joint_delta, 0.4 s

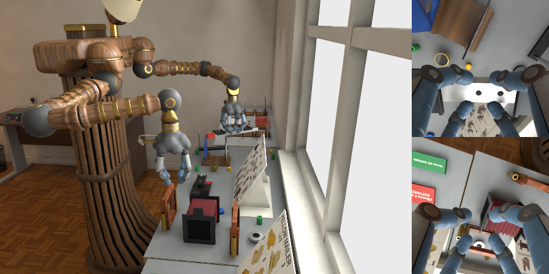R joints 99 84 -86 120 87 -96 -42, 458 -581 320, 0 0 -100, 46 89 0, 44, tips 0 -32 179, 32 0 179, 0 32 179, -32 0 179. L joints 49 85 -96 113 82 -86 -42, 622 195 244, 1 0 -100, 29 96 0, 46, tips 0 33 178, 31 3 177, -3 -33 177, -33 -3 177. Torso joints 405. Base. Camera 728 -1551 835, -14 93 -34, 99 14 -2

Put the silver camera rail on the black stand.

R500500500501499500500499t500500500i501500500m500500500r499500500 L455509506528512493402485t498484492i484485492m516520489r521516489 B500500500
